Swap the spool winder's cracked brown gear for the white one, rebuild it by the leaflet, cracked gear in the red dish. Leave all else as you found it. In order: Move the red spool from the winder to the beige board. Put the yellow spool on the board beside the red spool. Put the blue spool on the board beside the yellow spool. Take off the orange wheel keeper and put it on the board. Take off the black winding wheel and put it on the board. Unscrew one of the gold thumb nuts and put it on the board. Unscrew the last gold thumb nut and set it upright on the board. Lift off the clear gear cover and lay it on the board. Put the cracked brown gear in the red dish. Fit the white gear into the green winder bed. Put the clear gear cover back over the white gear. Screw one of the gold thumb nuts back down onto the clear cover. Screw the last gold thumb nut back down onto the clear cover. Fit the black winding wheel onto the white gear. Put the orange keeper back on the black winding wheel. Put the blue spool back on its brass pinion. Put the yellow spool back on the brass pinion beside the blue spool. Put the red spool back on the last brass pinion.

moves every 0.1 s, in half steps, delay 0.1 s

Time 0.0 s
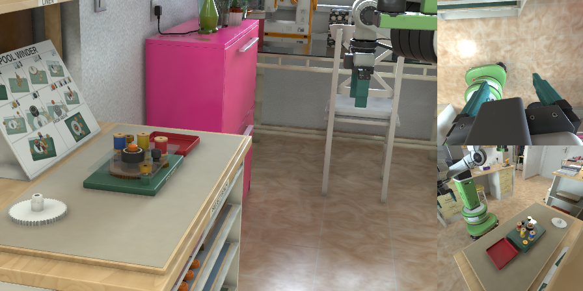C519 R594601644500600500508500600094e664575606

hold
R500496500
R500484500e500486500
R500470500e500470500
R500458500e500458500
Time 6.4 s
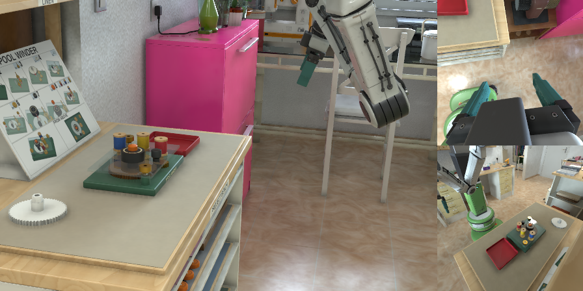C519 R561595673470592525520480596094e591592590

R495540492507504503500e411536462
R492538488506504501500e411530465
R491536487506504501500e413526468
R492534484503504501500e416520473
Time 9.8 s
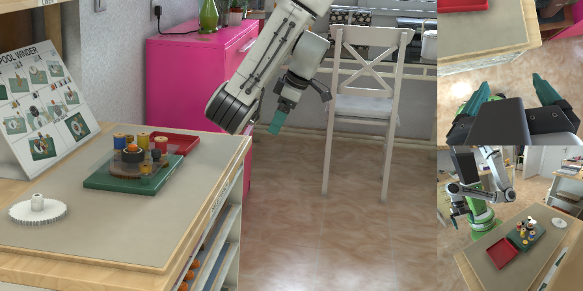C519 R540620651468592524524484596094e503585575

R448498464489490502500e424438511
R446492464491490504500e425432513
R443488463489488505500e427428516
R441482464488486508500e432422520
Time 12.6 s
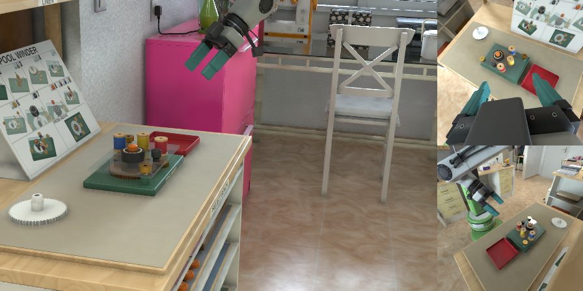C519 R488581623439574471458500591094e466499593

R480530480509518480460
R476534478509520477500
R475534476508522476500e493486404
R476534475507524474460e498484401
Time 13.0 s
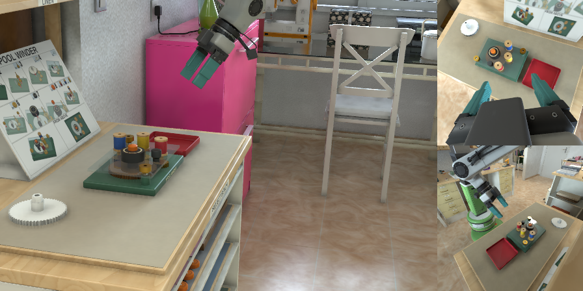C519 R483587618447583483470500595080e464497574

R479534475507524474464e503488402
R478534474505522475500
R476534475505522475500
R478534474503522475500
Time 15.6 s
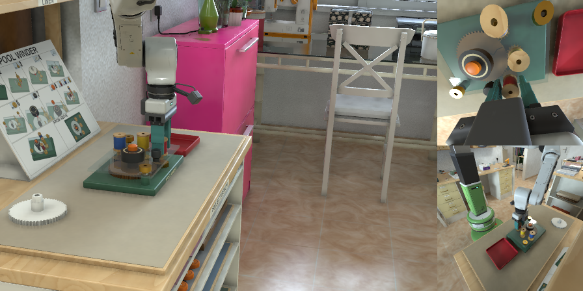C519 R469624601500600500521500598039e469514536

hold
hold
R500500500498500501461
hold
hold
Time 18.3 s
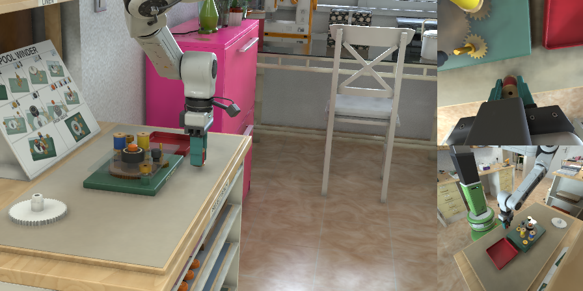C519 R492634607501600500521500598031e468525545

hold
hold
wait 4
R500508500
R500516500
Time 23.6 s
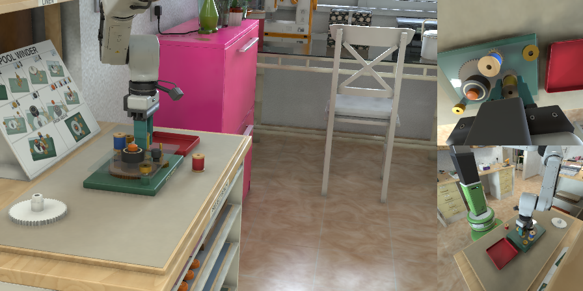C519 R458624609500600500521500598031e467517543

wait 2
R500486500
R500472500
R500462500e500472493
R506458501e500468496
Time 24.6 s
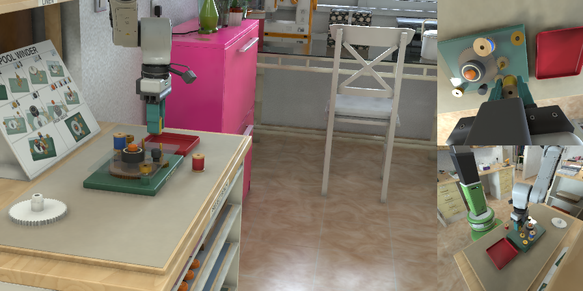C519 R470614613499600500521500598031e466509545

R592506528e490512540
R590518528e491526544
R577542524e492544543
R562560519e496554545
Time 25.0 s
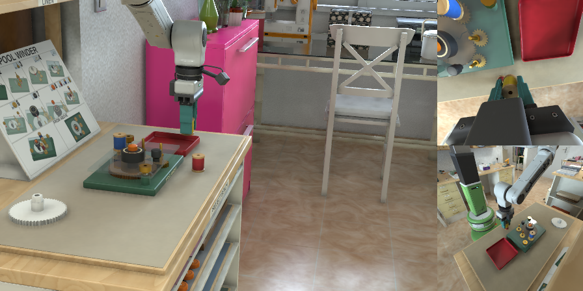C519 R488619618500600500521500598031e464515554

R544570512
R524568508
R509550503
R503524501
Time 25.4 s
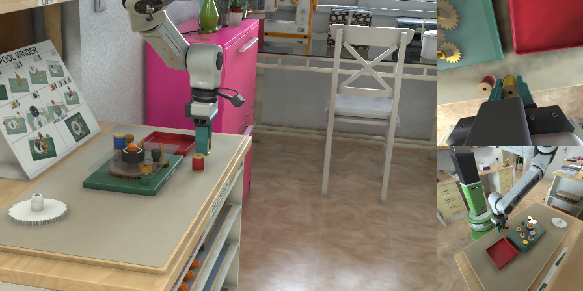C519 R495633620500600500521500598031e465527559

R500508500
hold
hold
hold
R500508500
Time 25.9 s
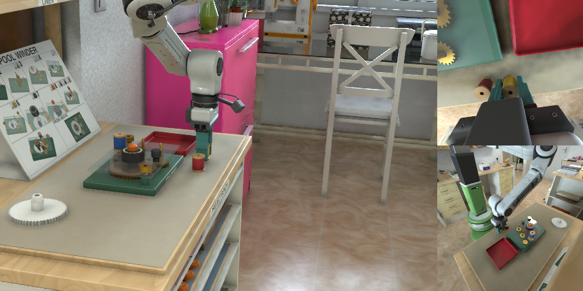C519 R495634620500600500521500598031e465527559

R500516500
R502514499
R502506499500500500510
R500502500
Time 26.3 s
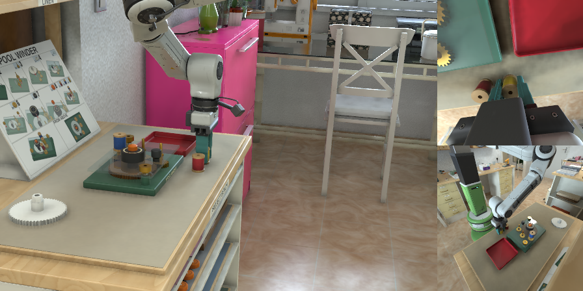C519 R495636620500600500521500598031e466529560

hold
hold
hold
hold
R500484500e496484500
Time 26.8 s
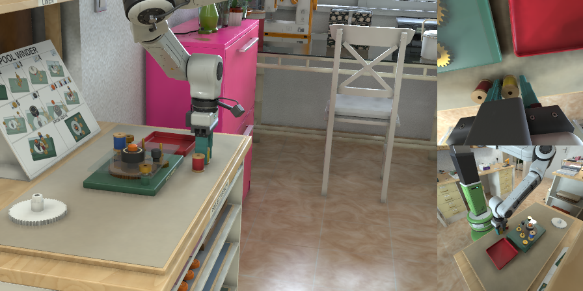C519 R495637620500600500521500598041e466530560

R500468500e493472497
R500456500e494468494
R497448499e494464487
R482430495e494444480
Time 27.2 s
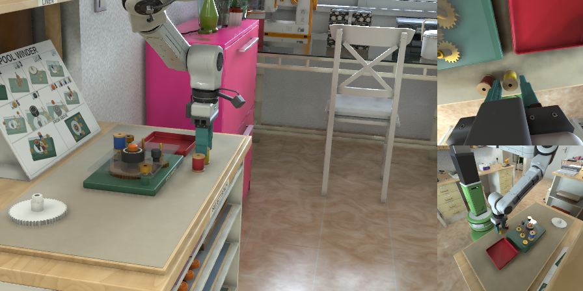C519 R494626620500600500521500598041e465523558

R465416490e495426467
R438428481e501428454
R413450476e508448450
R399472473e509470451
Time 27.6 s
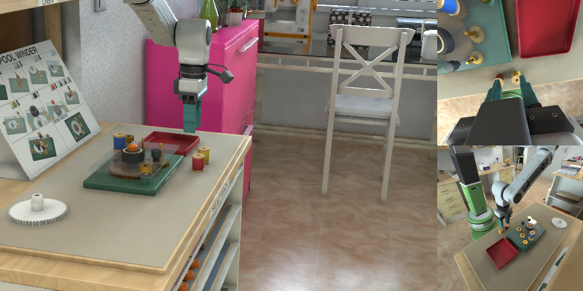C519 R482613616500600500521500598041e465509550

R396486472e511488455
R393496471e511496462
R393502471e507506474
R396504472e503510479
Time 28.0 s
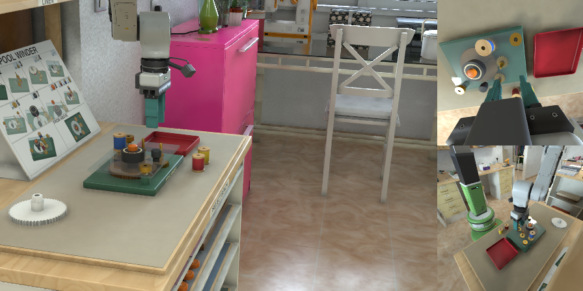C519 R459612610500600500521500598041e467508542

R406504473
R436506482
R466506491
R486506497
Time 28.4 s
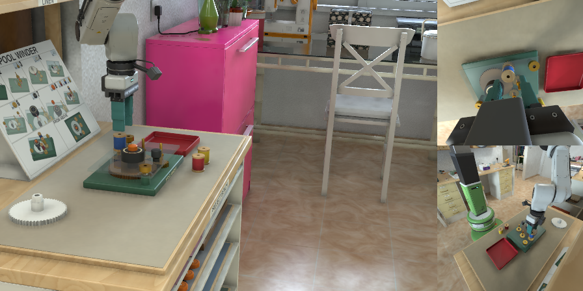C519 R444613606500600500521500598041e468511540

hold
R500500500
hold
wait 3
R500520500
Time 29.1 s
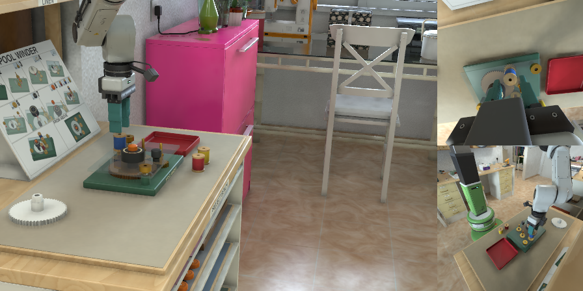C519 R444613606500600500521500598041e468512540

R500540500e498524511
R502548499e499530510
R500544500e499526510
R500530500
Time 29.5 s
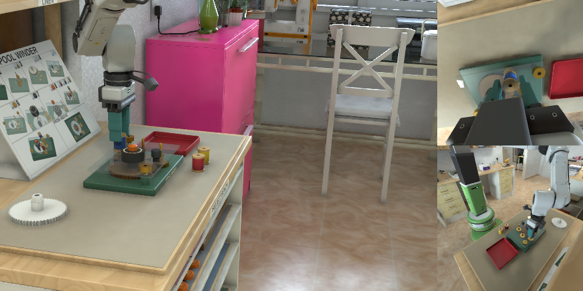C519 R444621606500600499521501598041e467517542

R501514502
hold
hold
hold
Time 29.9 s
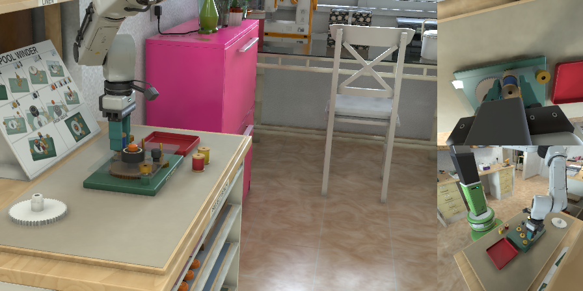C519 R444624606500600500521500598041e467519543

R500500500502500499460
hold
R499500498500500500500
R500498500
hold
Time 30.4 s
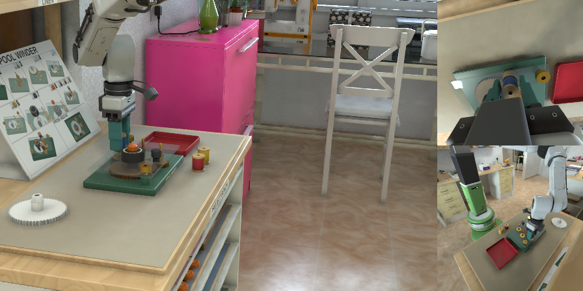C519 R444624606500600500521500598031e467519543

hold
hold
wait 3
R500486500
R500474500
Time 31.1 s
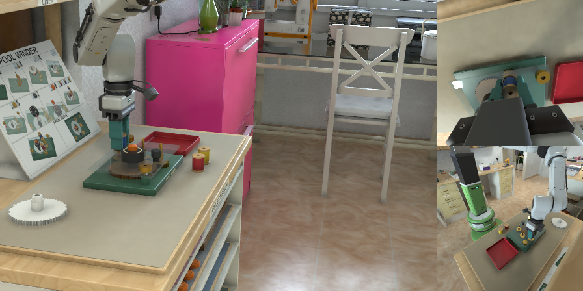C519 R444624606500600500521500598031e467518542

R500462500
R507458503
R535464518
R567476533e494470516
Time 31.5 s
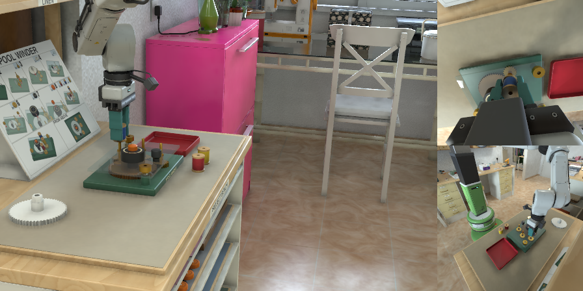C519 R445616607500600500521500598031e467513541

R583488544e491480530
R588496543e490488535
R589502545
R589500545
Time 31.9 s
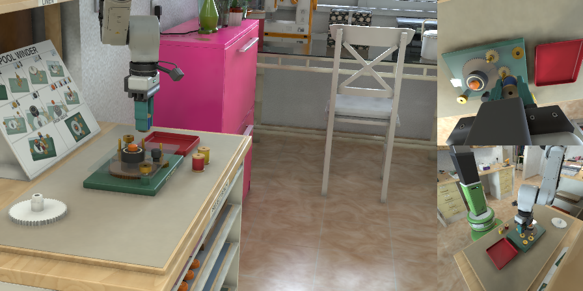C519 R463614616500600500521500598031e465510548

R589496545
R589500545e490504554
R589506545e492512565
R585516543e495524565
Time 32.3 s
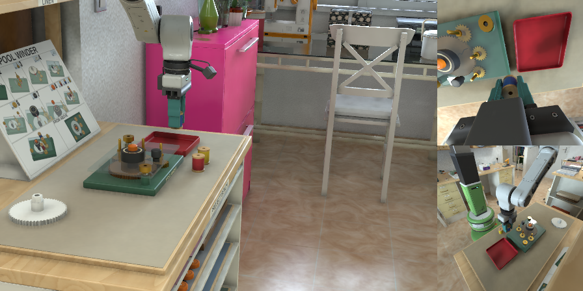C519 R481614625500600500521500598031e463512560

R574538538e499542565
R560560530e504556557
R538572518e508562542
R518572510e509554525
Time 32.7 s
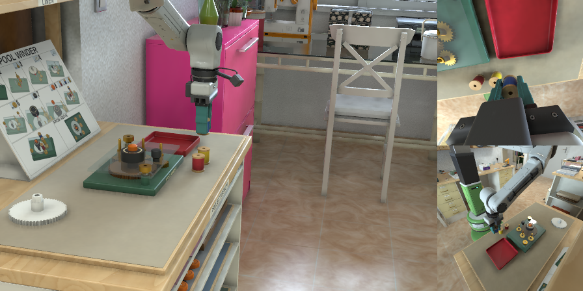C519 R496624633500600500521500598031e464522572

R507552503e508538512
R501524502
R500508500
hold
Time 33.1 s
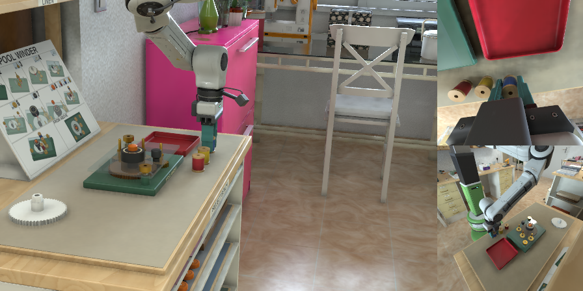C519 R498634634500600500521500598031e465528574

hold
R500498500
R500500500
R500508500
R500516500
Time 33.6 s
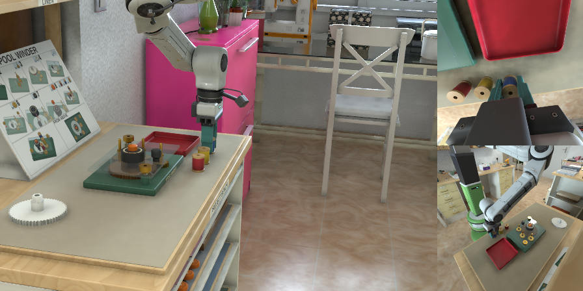C519 R498634633500600500521500598031e465529574

R500514500
R500506500500500500510
hold
R500500500
hold
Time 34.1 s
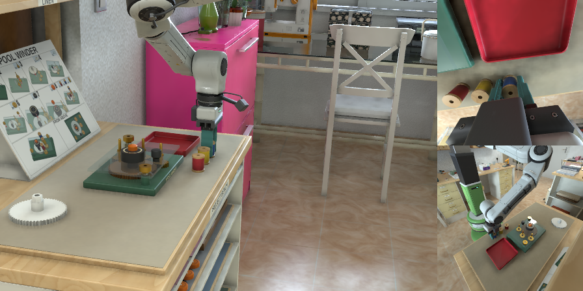C519 R498636634500600500521500598031e466530574

hold
hold
hold
hold
R500484500
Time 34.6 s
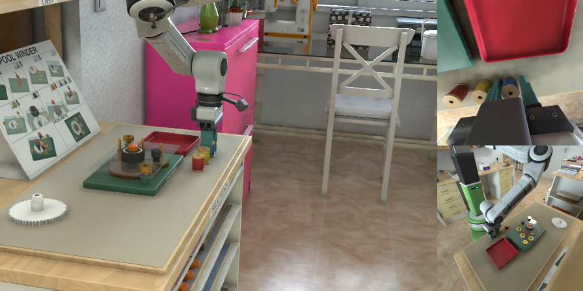C519 R498637634500600500521500598041e466530574

R500468500
R500456500
R502454499
R500470500e500500481
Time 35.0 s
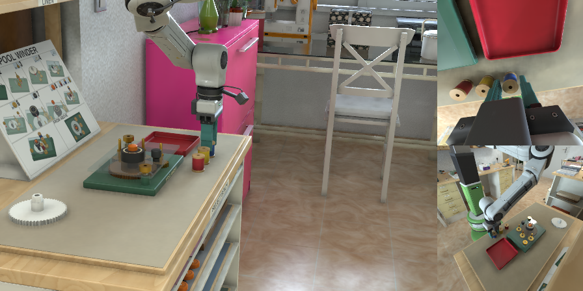C519 R498628633500600500521500598041e464525572

R500490500e509540466
Re515560457
Re520564461
Re523564461
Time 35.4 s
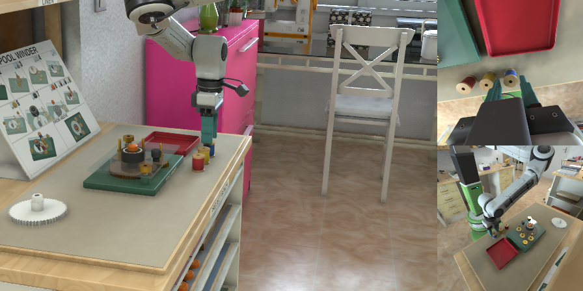C519 R498627633501600500521500598041e467535564

Re527566464
Re531566468
R500500500501500502491e535566470
R492476491e529546464
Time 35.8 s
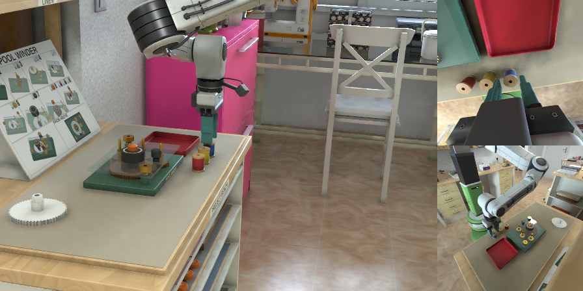C519 R498627634501600500521500598041e474549556

R479442478e510504460
R459434460
R442448444
R433468434
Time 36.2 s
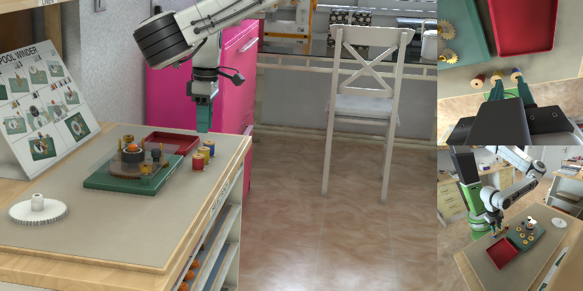C519 R489616625500600501521499598032e475546544

R428480430
R427490428e515464431
R427496428
R427500428
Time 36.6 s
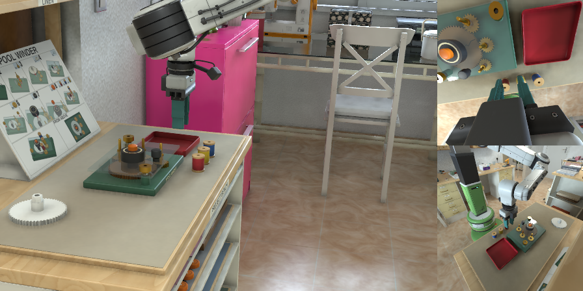C519 R476613612500600501521499598032e478539529

R427500428
R427502431
R430504433e517478463
R446506447e511484476
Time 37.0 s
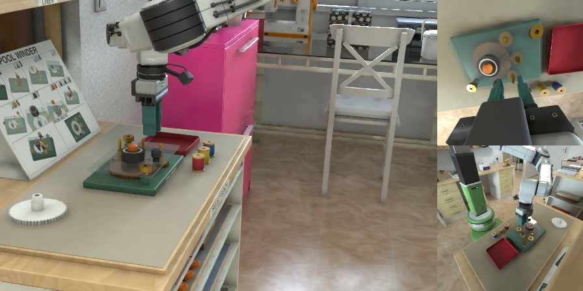C519 R460613597500600501521499598032e483535519

R468506466
R486506485
R495504496
hold
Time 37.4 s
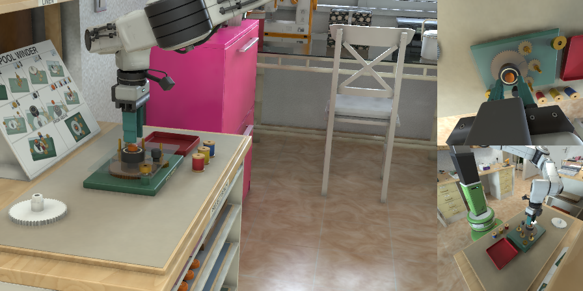C519 R454615591500600501521499598032e484535516

R500500500
hold
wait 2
R500518500
R500534500
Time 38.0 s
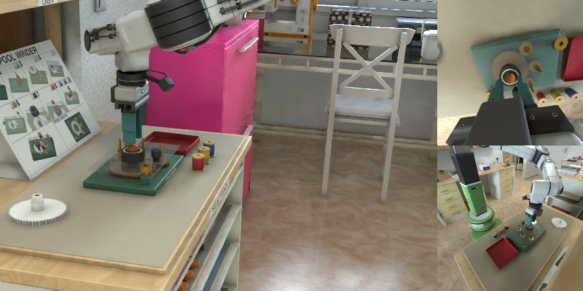C519 R454616591500600500521500598032e484536517

R500528500
R501512502
R500504500
hold
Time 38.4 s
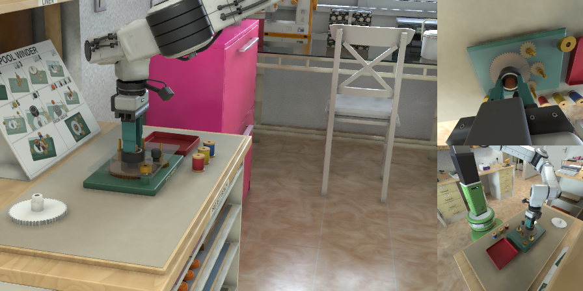C519 R454620591500600500521500598032e485538517

hold
R500498500500500500468
hold
hold
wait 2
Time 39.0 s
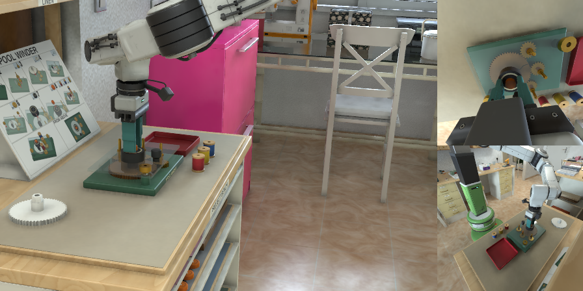C519 R454620591500600500521500598022e485538517

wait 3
R500498500
R500494500
R500492500
R500488500
R502488499
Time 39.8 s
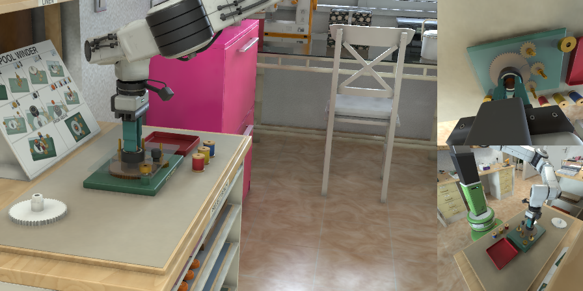C519 R453619591500600500521500598021e485537517

R506488501
R530484502
R558484505
R579490508e510496486
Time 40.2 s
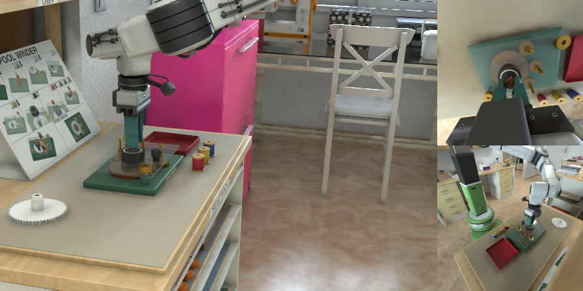C519 R458616591500600500521500598021e486537515

R589498509499500498500
R594506508
R591518508
R578542507
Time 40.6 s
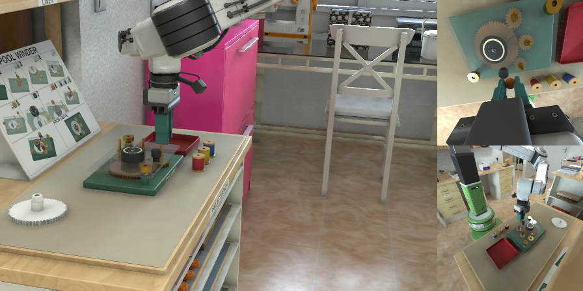C519 R477617593500600500521500598021e489540513

R563562505e514540507
R541572504
R523570502
R508548502
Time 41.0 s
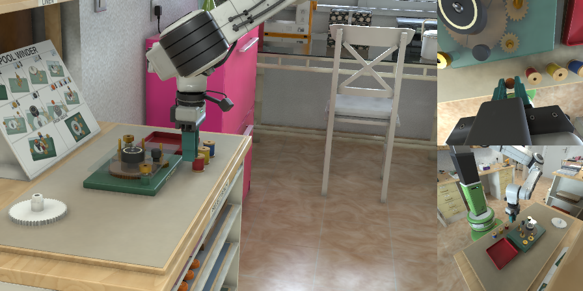C519 R488630594500600500521500598021e492548515

R503524501
R500508500
R500502500
hold
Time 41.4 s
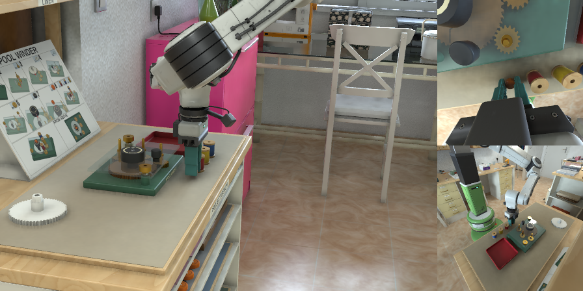C519 R489635594500600500521500598021e493550515

hold
R500508500
R500516500
R500514500
R500508500500500500511
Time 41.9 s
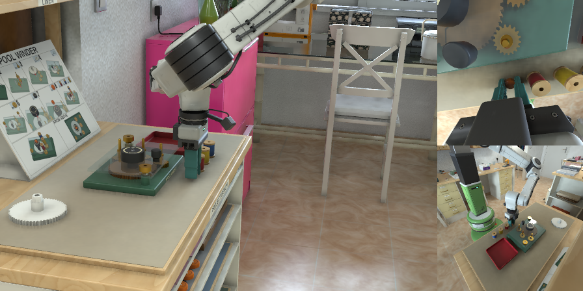C519 R489638594500600500521500598021e493551516

hold
hold
hold
hold
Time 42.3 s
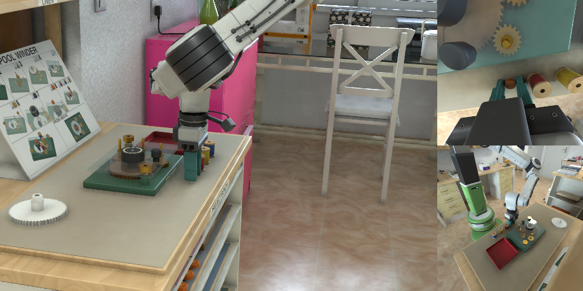C519 R489638594500600500521500598032e493552516

hold
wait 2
R500484500
R500464500
R492434498e485462491
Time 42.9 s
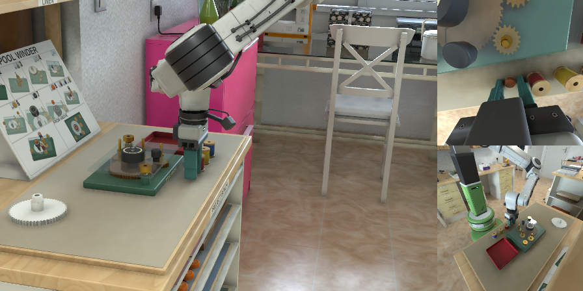C519 R489633594500600500521500598032e493550515

R482412498e478448488
R456412495
R432426494500500500534
R411452491
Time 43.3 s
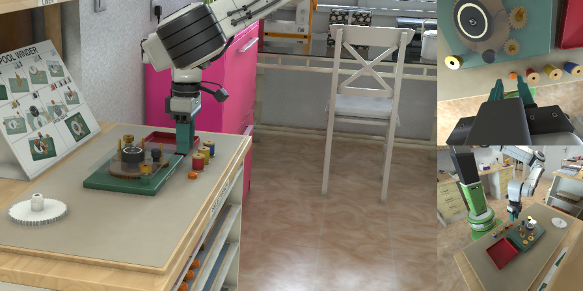C519 R480617593500600500521500598032e489539513

R399480492
R396498491e481482515
R404504491
R432506494
